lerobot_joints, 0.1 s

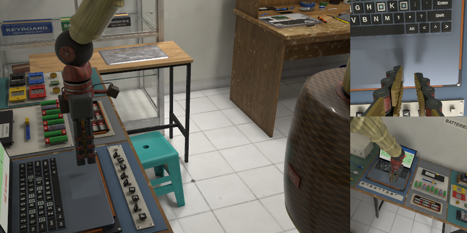R joints 18 45 25 74 1 34 -27, 663 -206 63, 1 0 -100, 14 -99 0, 19. Torso joints 380. Base. Camera 598 672 628, -16 -87 -47, -98 18 1
{"j1.pos": 18.3, "j2.pos": 45.5, "j3.pos": 25.0, "j4.pos": 74.2, "j5.pos": 0.8, "j6.pos": 34.5, "j7.pos": -27.0, "grip.pos": 14, "t1.pos": 380.1, "forward.pos": 0.0, "left.pos": 0.0, "turn_left.pos": 0.0}

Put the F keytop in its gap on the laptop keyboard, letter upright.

{"j1.pos": 23.2, "j2.pos": 42.9, "j3.pos": 27.1, "j4.pos": 77.9, "j5.pos": 0.2, "j6.pos": 31.9, "j7.pos": -30.7, "grip.pos": 14, "t1.pos": 380.0, "forward.pos": 0.3, "left.pos": 0.0, "turn_left.pos": 0.0}
